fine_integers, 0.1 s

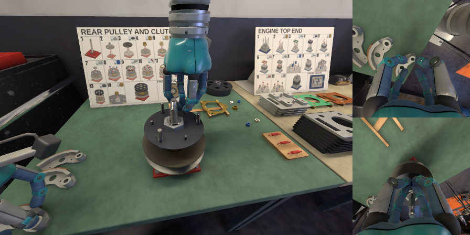R 381 -68 131, 0 1 -100, -100 -8 0, 7, tips 0 -10 123, 11 0 123, 0 11 123, -10 0 123. L 246 212 45, -2 0 -100, -37 -93 1, 26, tips 0 19 123, 20 0 123, 0 -20 123, -19 0 123. Base. Head -9 38. Camera 162 -14 271, 78 -13 -62, -16 -99 0
38096,-6814,13138,-23032,21303,69,727,0,-1003,12294,1054,0,12283,0,1064,12282,-1034,0,12285,24577,21179,4486,30797,-5866,-288,2565,0,1946,12285,1967,0,12317,0,-1960,12328,-1942,0,12323,0,0,0,-1627,6637

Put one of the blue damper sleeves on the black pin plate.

38065,-6895,12802,-23033,21302,72,0,0,-506,12055,222,0,11831,0,191,11830,-233,0,11901,24557,21178,4486,30796,-5867,-291,2606,0,1955,12285,2001,0,12330,0,-1994,12341,-1976,0,12336,1,1,-2,-1625,6634
